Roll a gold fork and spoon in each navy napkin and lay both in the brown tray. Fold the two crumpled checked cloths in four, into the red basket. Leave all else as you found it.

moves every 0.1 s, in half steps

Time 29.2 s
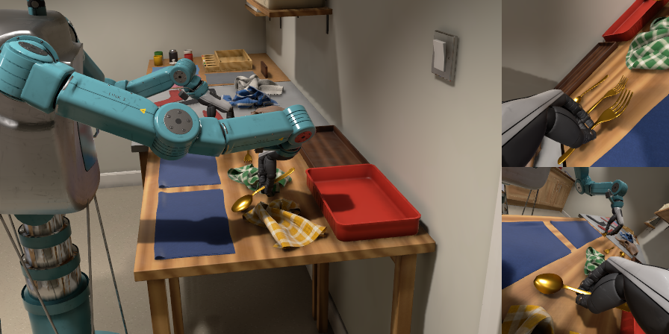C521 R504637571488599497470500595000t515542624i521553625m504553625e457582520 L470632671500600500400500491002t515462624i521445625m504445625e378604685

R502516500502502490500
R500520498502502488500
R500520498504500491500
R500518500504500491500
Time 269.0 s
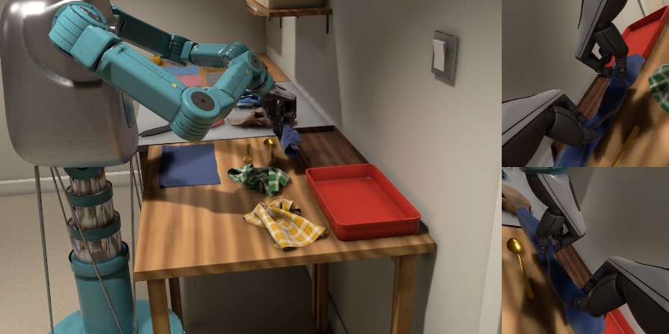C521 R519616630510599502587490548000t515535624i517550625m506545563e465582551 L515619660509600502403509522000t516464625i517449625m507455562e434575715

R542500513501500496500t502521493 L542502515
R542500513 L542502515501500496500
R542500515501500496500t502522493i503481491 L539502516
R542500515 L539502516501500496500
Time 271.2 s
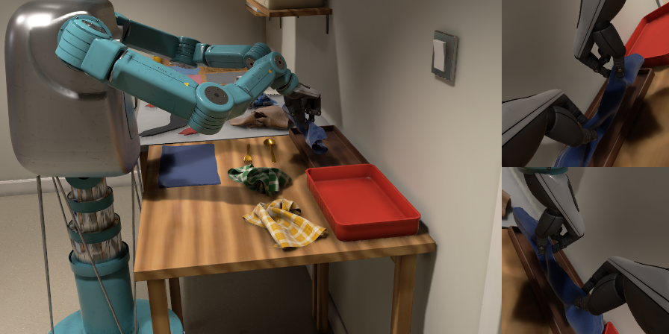C521 R536616636514599503587486548000t514537625i517552626m506545563e473582560 L531620665514599503403513522000t516464625i517449625m507455562e442577712

Re517528495 Le511524515
R500500500e515524497 L500500500e510522512
Re513520499 Le508520510
R500500500e510516500 L500500502e507516508
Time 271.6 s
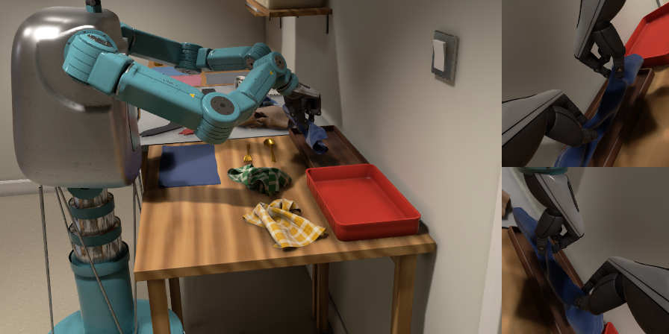C521 R536616636514599503587486548000t514536625i517551626m506545563e476588559 L531620665514599503403513522000t516464625i517449625m507455562e444582715

Re506512499 L500502502e505512505
hold
hold
L500500500
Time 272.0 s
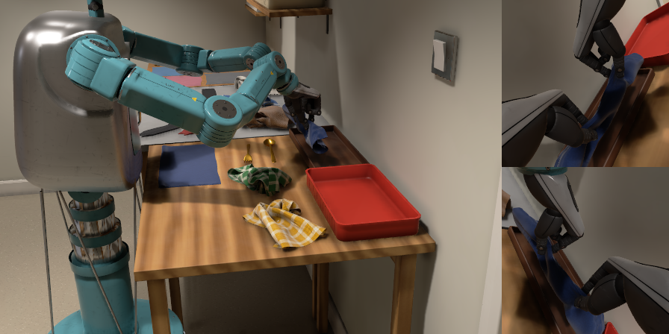C521 R536616636514599503587486548000t514536625i517551626m506545563e477589559 L531620666514599503403513522000t516464625i517449625m507455562e445583715

Rt502513496i503486495
Rt502515495i503484494
Rt502516494i503483493
Rt500511497i499489496
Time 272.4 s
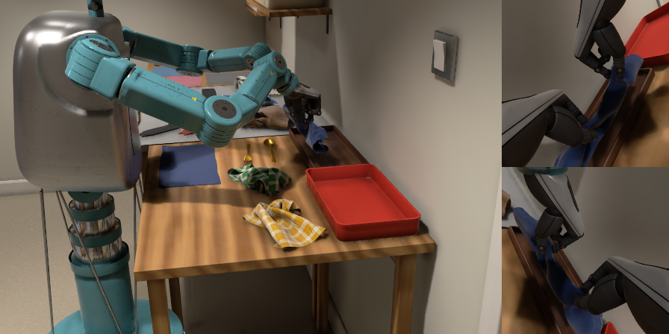C521 R536616636514599503587486548000t516536625i519550626m506545563e477589559 L531620666513599503403512522000t516464625i517449625m507455562e445583715

hold
Rt501512496
Rt502511497
hold
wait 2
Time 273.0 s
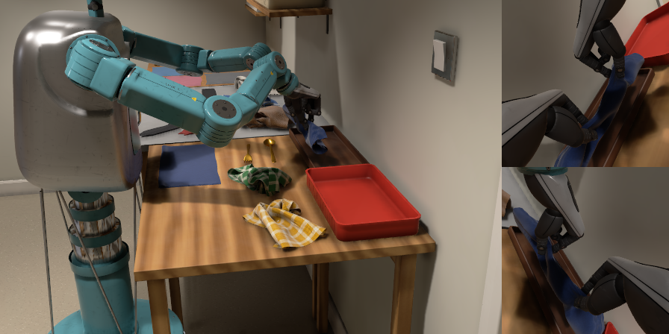C521 R536616636514599503587486548000t515536625i517551625m506545563e477589559 L531620666513599503403512522000t516464625i517449625m507455562e445583715

R512502502500500498500 L510504502500500498500
R522506505501500496500 L522506505501500496500
R525508505501500496500t501512496i502488495 L525508505501500496500
R525508505501498494500t501511497i501489496 L525506507501500494500
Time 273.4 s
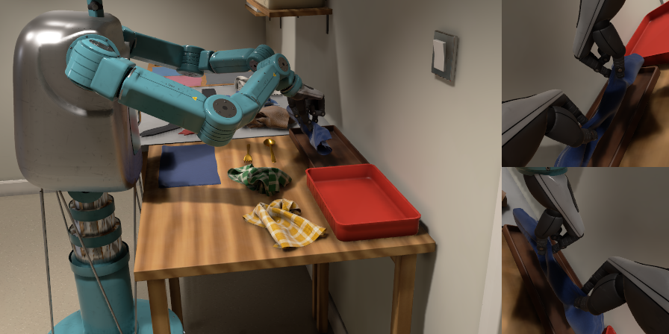C521 R540617637516599503586485548000t515536625i517551625m506545563e477589561 L535621666515599503403514522000t516464625i517449625m507455562e446584714

R525506505501498494500 L525506507501500494500
R525506505501500494500i502489496 L525508505501500494500
R527506506t501512496i502488495 L525508505
R526506503501500496500t502514496i503486495 L525508505501500496500
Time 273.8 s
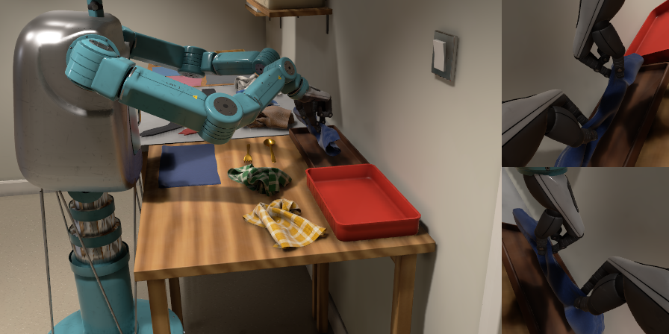C521 R545619639519598504586481548000t514535625i517550625m506545563e477589564 L541623668519598504404517522000t516464625i517449625m507455562e447584711

R526506503503500495500t502517494i503484493 L525506505501500494500
R525508505503500495500t502520494i503483493 L525506507501500494500
R525508505501500496500t501521492i501481491 L525508507501502494500
R525508505501500496500t502515495i502486494 L523508505
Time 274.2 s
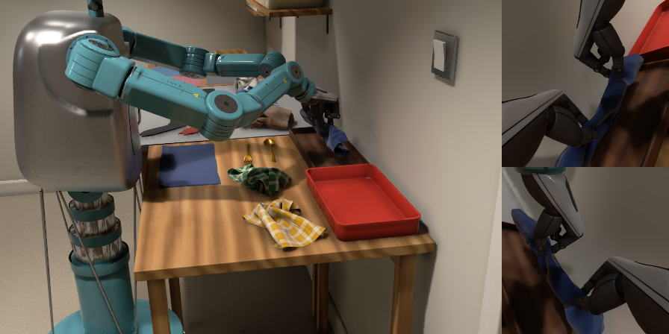C521 R551620640522597505585478548000t514536625i517551625m506545563e478588566 L547624669523597505405521522000t516464625i517449625m507455562e449584708

R523512505t502513496i502487495 L523512505
R522514505500500498500t502515495i502485494 L523514505
R522516505t500512496i500488495 L522516505
R523516505t502513496i503487495 L522516505
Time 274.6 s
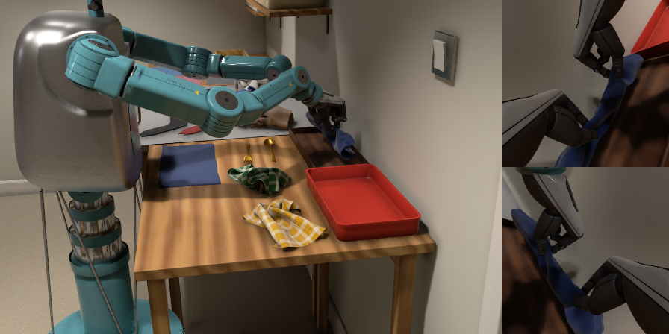C521 R556623641523597505585477548000t514536625i517551626m506545563e478587571 L551627670523597505405521523000t516464625i517449625m507455562e451583703

R523516505t502512497i502488496 L522516505
R520516504t502514496i502486495 L519516506
R512520502t501512496i501488495 L512520502
R506524501 L506526501
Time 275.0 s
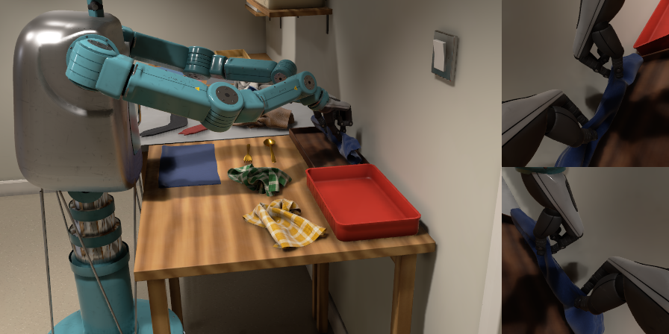C521 R560627642524597505585477548000t514536625i517551625m506545563e477585576 L555630671523597505405522522000t516464625i517449625m507455562e453582697

R502528498 L502528500
R502526500i500488495 L502526500
R500516500 L502516500
hold
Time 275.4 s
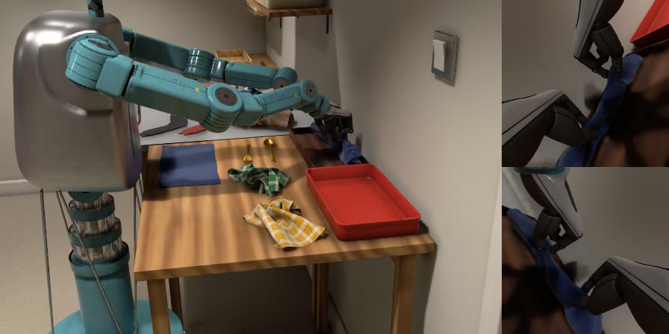C521 R561632642524597505585477548000t515537625i517551625m506545563e476586577 L556636671523597505405521522000t516464625i517449625m507455562e453584694

hold
hold
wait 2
R502502500 L500500502500500498500
R504506501500500498500 L502504502
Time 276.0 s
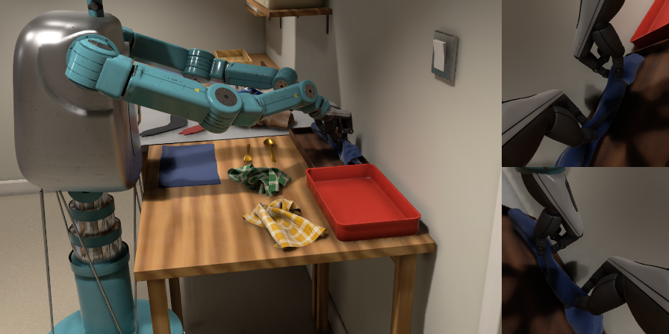C521 R561633642524597505585477548000t514537625i517551625m506545563e476587577 L556636671524597505405522522000t516464625i517449625m507455562e453584694

R504510501501500496500 L504508501503500496500
R502512498501500496500 L504508501
R502510500501500496500 L502506500501500496500
R504510501 L504506501
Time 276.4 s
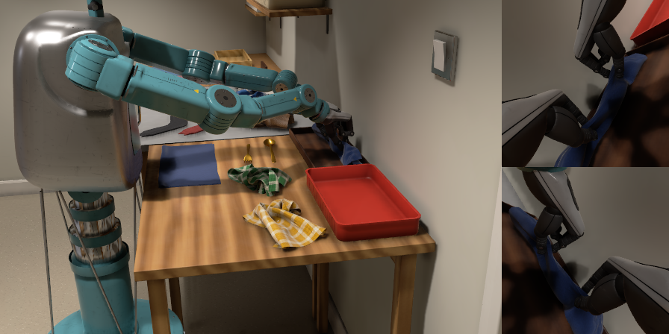C521 R562635642526596506584474548000t514537625i517551625m506545563e476588578 L557638671526597506405524523000t516464625i517449625m507455562e453585693

R504512501498500498500 L504508503500500498500
R506510499 L504506501
R506510499 L504506501
R506508501 L506504501
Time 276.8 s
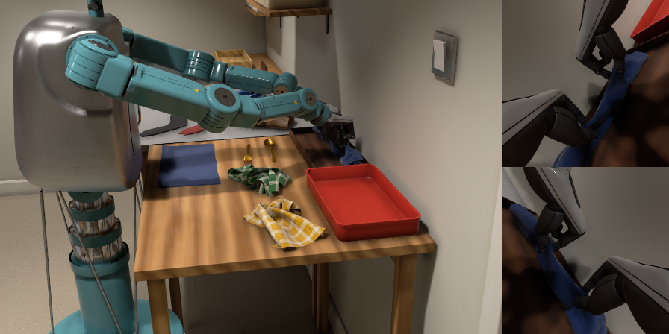C521 R563637642527596505584474548000t514537625i517551625m506545563e475587580 L558639671527596506406525522000t516464625i517449625m507455562e454585691

R506510501 L506504501
R506510501 L504506503
R504510501 L504506503
R504510501 L504506501
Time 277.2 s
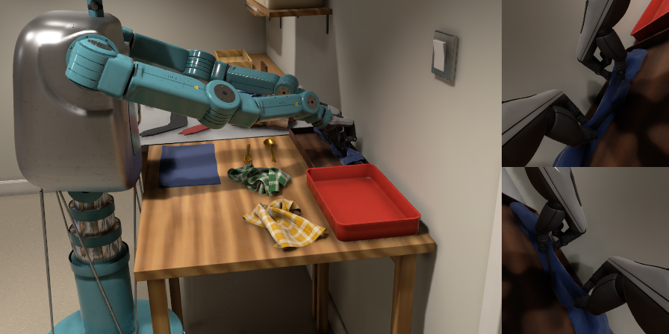C521 R564639642527596505584474548000t514537625i517551625m506545563e475586584 L559640672527596506406525522000t516464625i517449625m507455562e455584688

R504512499 L506506501
R506512501 L506508501
R506510501 L504506501
R498500500t502513496i503486495 L498500500
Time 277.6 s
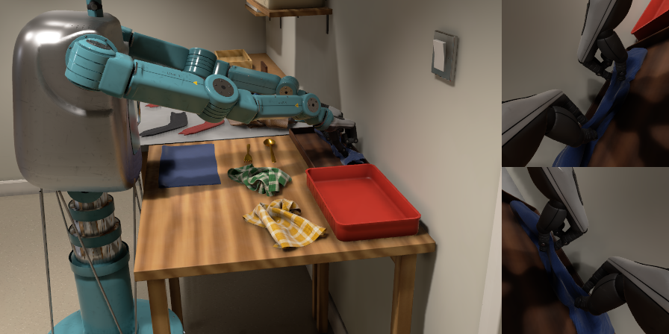C521 R565640643528596505584473548000t514537625i517551626m506545563e474583588 L560641672527596506406525523000t516464625i517449625m507455562e456582683

hold
hold
hold
hold
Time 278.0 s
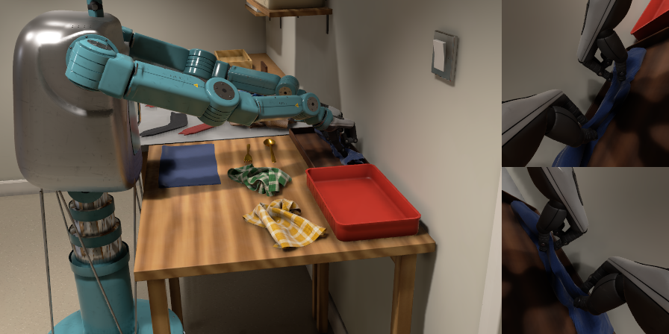C521 R564640642527596505584474548000t515536625i520550626m506545563e475585586 L559641672527596506406525522000t516464625i517449625m507455562e455583686

hold
R502500500500500498500t501512496i499488495m500500501 L502500500500500498500t501479492i504519491m500500501
R502500500501500496500t500504498i497498498m500499504 L502500500501500496500t500490496i501506497m500501505
R502500500501500494500t500494499i496512500m500498508 L502500500501500494500t499504498i499489500m500502508
R502500498t500490499i497519501m500499507 Lt499511499i499483500m500503509
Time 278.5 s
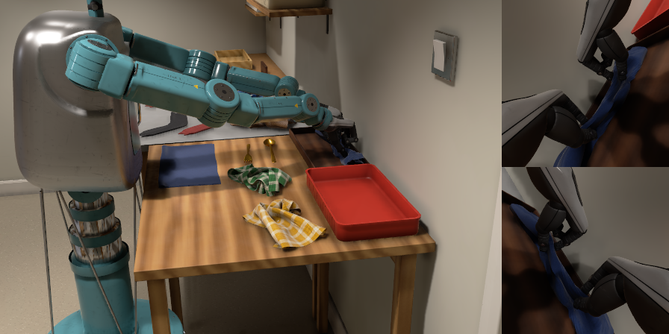C521 R565640643530595506583471548000t515534625i518551626m506544566e474586585 L560641672529595507406527522000t516463624i516447625m507456567e455584687

R502498498501500496500t500489500i496521500m500500506 L502500500501500496500t499513500i499481500m500502505
R502498500503500495500t500490500i498512499m500500502e504500491 L502500500501500494500t499511500i499488500m500501503
R502498500t500496500i499504499m500500502e502500490 Lt499504500i499497500m500499502
R502498500501500496500i500499500m500500502 L500500500501500496500
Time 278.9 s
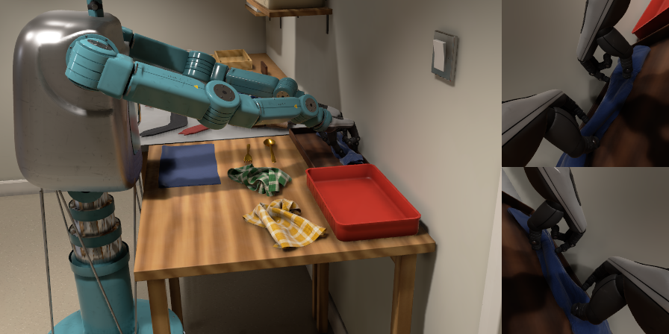C521 R565639642533594507582468547018t515524624i515569625m506544572e475586583 L560641672532594507407530523017t515476624i515430625m507458573e454585688

Rt500501500 Lt500499500
Rm500500502 Li500501500
hold
hold
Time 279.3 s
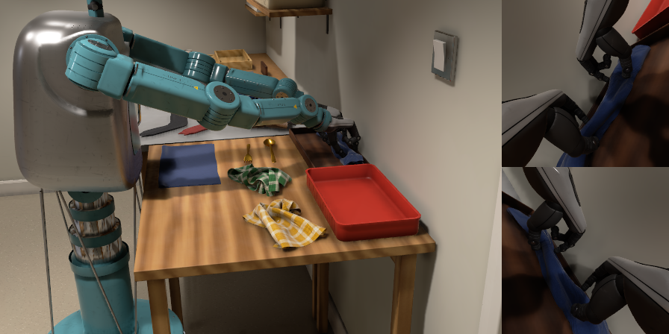C521 R565639643534594507582467547017t515525624i515569626m506543574e475587583 L560641672533594508408531523016t515475624i515431625m507457574e454585689

hold
R500488500501500496500 L500488500501500496500
R498476500502500492500 L500476500502500492500
R498472500502500490500 L498470500502500492500
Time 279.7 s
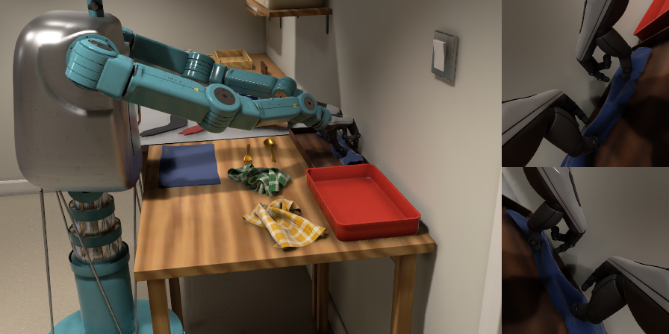C521 R565637643536593507581465547016t515525624i515569626m506543574e475588580 L560638672536593508409533523016t515475624i515431625m507457574e453586692

R498472500502500490500 L496470497502500492500
R496472499502500492500 L496472499502500492500
R496472497 L496472501501500494500
R495472497500500498500 L494470501
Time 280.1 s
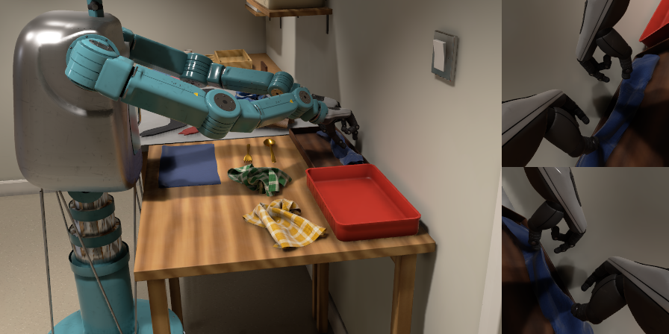C521 R565631642541591509579460547016t515525624i515569626m506543574e475590575 L560632672541591509411538523016t515475624i515431625m507457574e451588697

R493472494 L491472502
R489476494 L489474502
R488478491 L487476501
R484482490 L481480502
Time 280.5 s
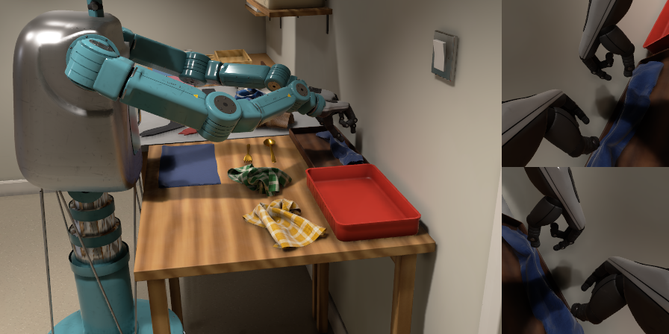C521 R563625641542590508579459546016t515525624i515569626m506543574e476590570 L558626672541591509411538523016t515475624i515431625m507457574e449588702

R480484488e503502468 L477484503
R476488487 L475486503
R476488487 L475488503
R478488487 L475488503
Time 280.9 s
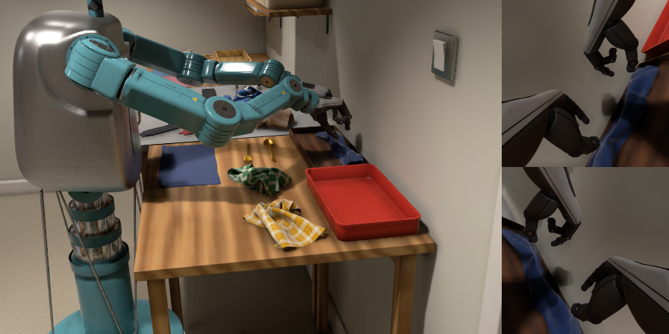C521 R558622638542590508579459546016t515525624i515569626m506543574e476591563 L552623673541591509411538523016t515475624i515431625m507457574e446589708

R480486490 L475486503
R487492493
L496498501
hold
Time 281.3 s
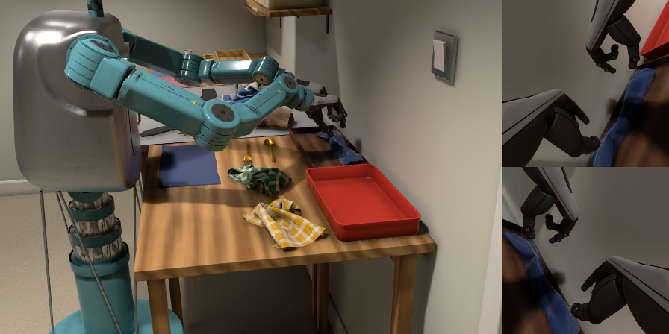C521 R555620637542590508579459546016t515525624i515569626m506543574e476592560 L549621673541591509411538523016t515475624i515431625m507457574e444590711

hold
R500498500 L500498500
R500486500e490502508 L500488500e495498493
R500468500500500498500e477498520 L500470500500500498500e490494480
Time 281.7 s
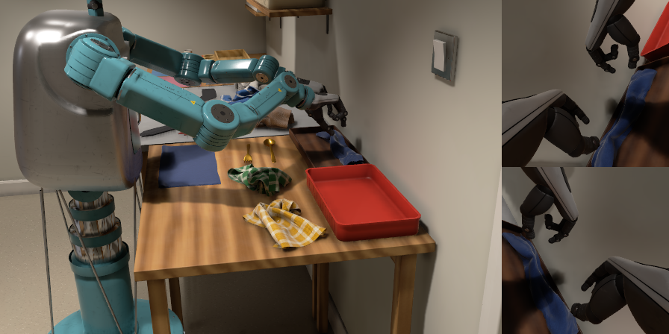C521 R555618637542590509579459546016t515525624i515569626m506543574e475592561 L549619673541591509411538523016t515475624i515431625m507457574e444590710

R498454500e470488526 L498454500e486484470
R498448500e472476527 L498446500e488476469
R500450500e476472526 L500450500e490472471
R502458500e479470524 L500458500e491470474
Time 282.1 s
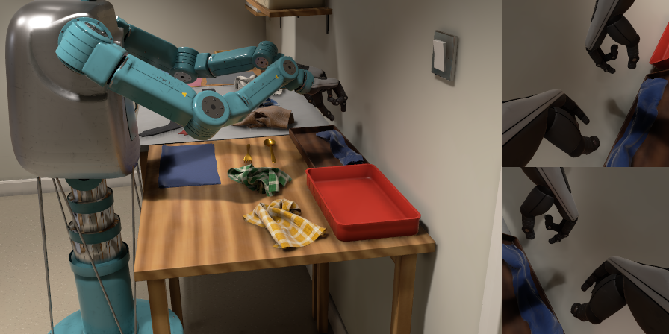C521 R555607637542590509578459546016t515525624i515569626m506543574e469588566 L549608673542590509411539524016t515475624i515431625m507457574e442585704

R500464500e479470524 L500464500e491470474
R500474500e477470524 L500474500e492472472
Re479484522 Le493484474
L502502500
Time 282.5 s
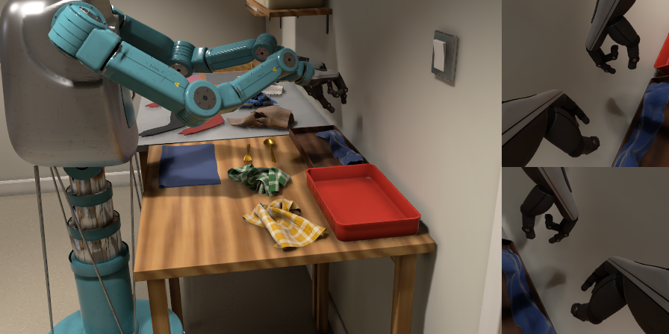C521 R555603637542590509578459547016t515525624i515569626m506543574e465582571 L549603673542590509411539524016t515475624i515431625m507457574e440579699

hold
hold
R500496500500500500500
hold
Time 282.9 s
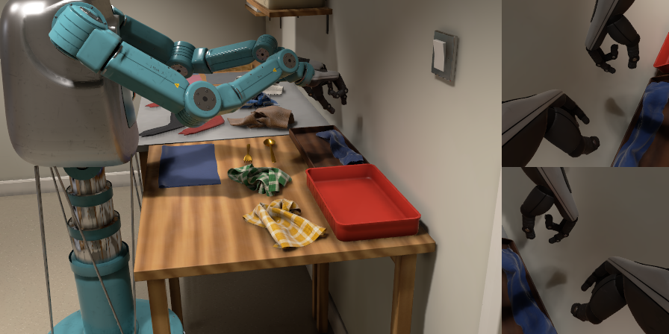C521 R555603637542590509578459547016t515525624i515569626m506543574e464582571 L549604673542590509411539523016t515475624i515431625m507457574e440579698

B495507500
B488520500
B481531500
L494496507498500500500 B479535500
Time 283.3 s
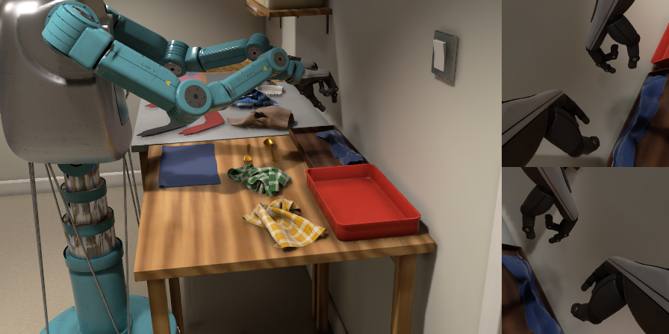C521 R549603643542590509578459547016t515525624i515569626m506543574e458582578 L543604679542590510411539524016t515475624i515431625m507457574e434579705

B483529500
B490516500
R505504495
hold
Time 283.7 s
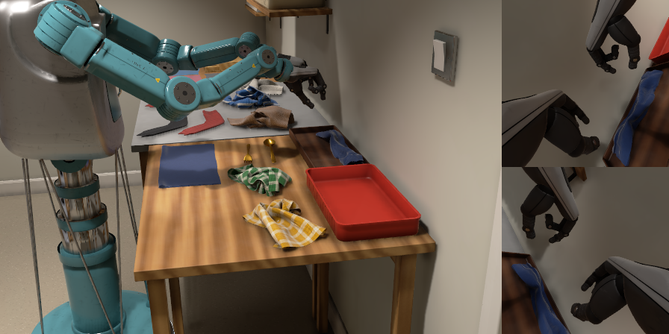C521 R542603650542590508578459547016t515525624i515569626m506543574e451582585 L536603687542590509411539523016t515475624i515431625m507457574e427579712

hold
hold
L498500502
hold
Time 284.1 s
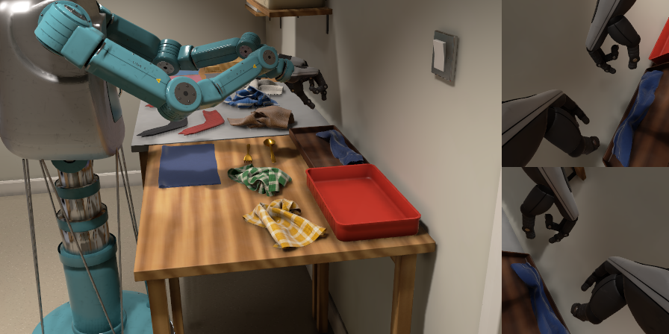C521 R543603650542590509578459547016t515525624i515569626m506543574e452582585 L536604686542590509411539523016t515475624i515431625m507457574e427579712

hold
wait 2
Lt500504501i500494501m499499505
Lt500516503i500482502m499496523
Lt500528501i503471500m497473544
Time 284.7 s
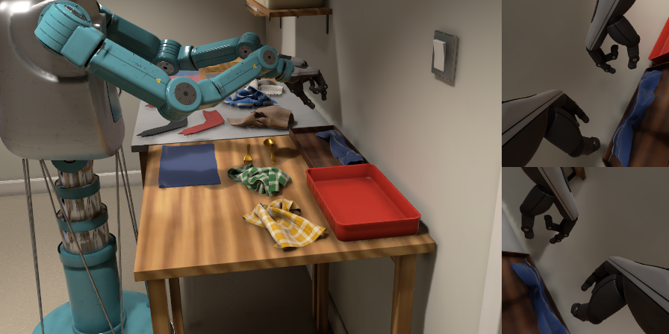C521 R543603650542590509578459547016t515525624i515569626m506543574e452582585 L536604686542590509411539523024t515480625i515425627m506457580e427579712

Lt501530498i505471498m497451545
Lt501523496i506481497m498442528
Li504490498m501459509
Li502496499m501479501
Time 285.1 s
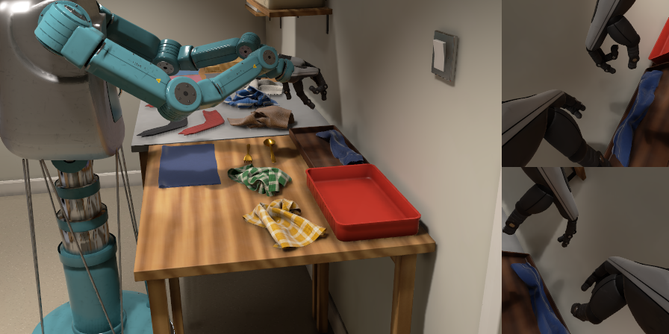C521 R543603650542590509578459547016t515525624i515569626m506543574e452582585 L536604687542590509411539523096t516510623i521396625m503401625e427579712

hold
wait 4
Rt500497501i500504501m500500503
Rt500487502i500515502m499504520
Rt500475502i502525501m497525543
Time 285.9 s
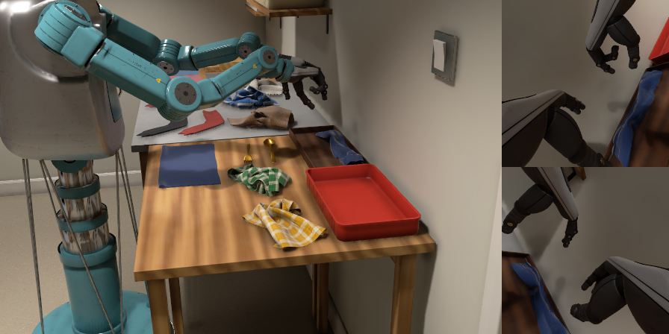C521 R543603650542590509578459547022t515521625i515573627m506543579e452582585 L536604687542590509411539523096t516512623i521394624m504394626e427579712

Rt500471499i503530498m496549546
Rt500474497i506522497m499558531
Ri505513497
Rm501521501
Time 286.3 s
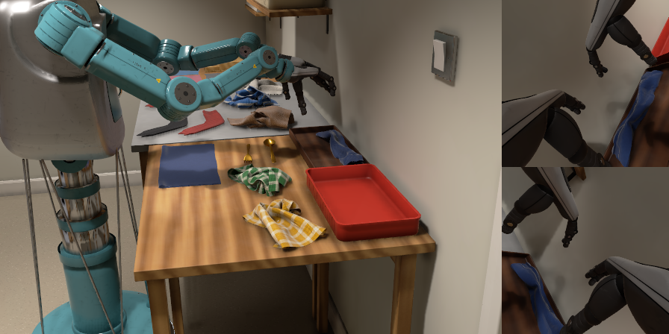C521 R543603650542590509578459547096t515490624i520603625m504599626e452582585 L536604687542590509411539523096t516512623i521394624m504394626e427579712

hold
Rm500503499
Ri500503499
hold
hold
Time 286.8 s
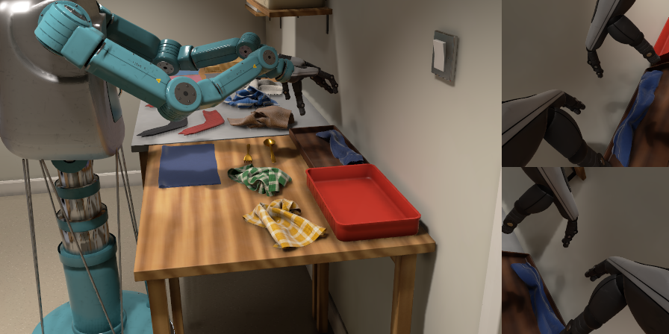C521 R543603650542590509578459547096t515488623i521605625m504606625e452582585 L536604687542590509411539523096t516512623i521394624m504394626e427579712

hold
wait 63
R479508504501506506500t500510501i500495501m500494500 L492502511497498504500t500489502i500505502m500505500
R456518507501512513500t500516501i500490501m500489500 L481504521494496509500t500483502i500510502m500511500
R445520509501514515500t500516501i500488500m500487500 L476506526494496511500t499483501i500511501m500511500
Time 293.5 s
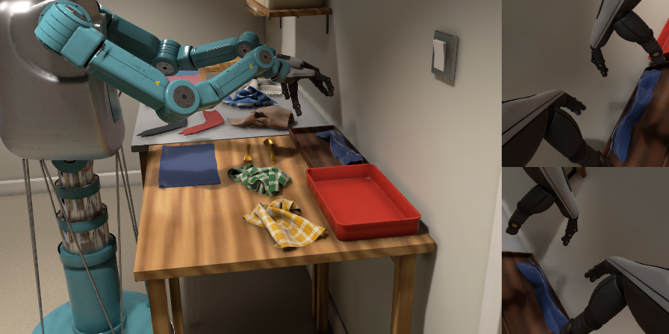C521 R538605651538592508582462543090t515496624i521600626m504601625e450585586 L534604689539592508409536521090t516504624i521399626m504398626e426580713

R445520507501514515500t500514500i500492499m500487500 L479506524494496511500t499488500i500511500m500511500
R447522507501514515500t500514500i500492499m500488500e486516499 L479506524494496511500t500489500i500509499m500511500
R447522507501514515500t500514500i500489500m500488500e491512496 L479506522492496511500i500510500m500511500
R449520508501516515500t500514500i500487500m500488500e485514503 L479506524492496509500t500493500i500511500m500512500
